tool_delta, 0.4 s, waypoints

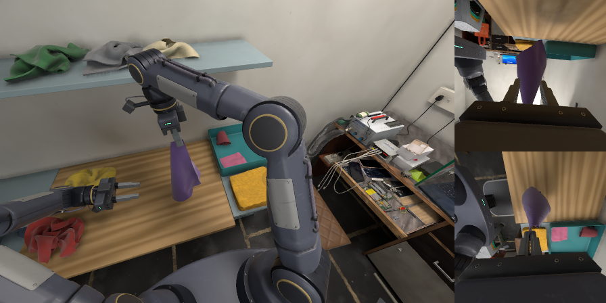R -154 370 386, 10 99 -5, -28 8 96, 2. L -357 581 331, 93 24 27, -28 0 96, 41. Base. Camera 1572, 0 73 68, 100 0 0

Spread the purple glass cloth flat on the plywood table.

R500500500500500500498 L500500500
